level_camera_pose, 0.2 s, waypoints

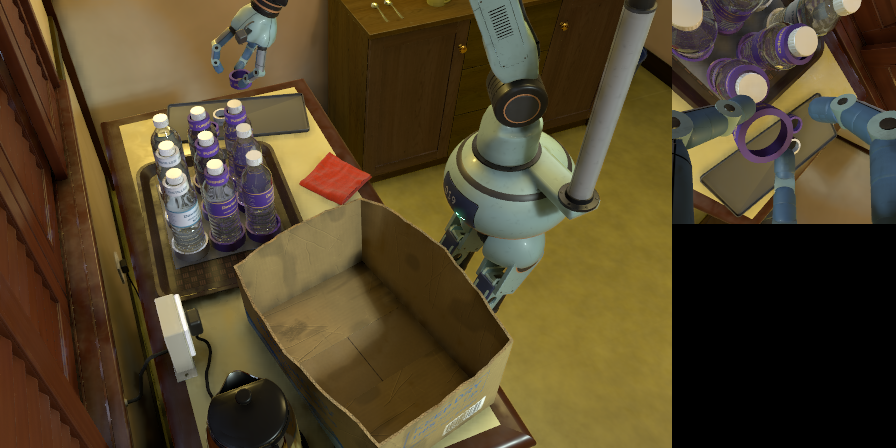R -211 734 1129, -48 87 -12, -63 -24 74, 47, tips 0 -33 146, 26 15 146, -28 17 146. Base. Camera 1021, 0 73 69, 100 0 0
R447684532452587488437476574047t500500500i500500500m500500500 B500500500

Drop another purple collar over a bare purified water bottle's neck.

R454686513451586487437475573033t500502499m502497499 B500501500
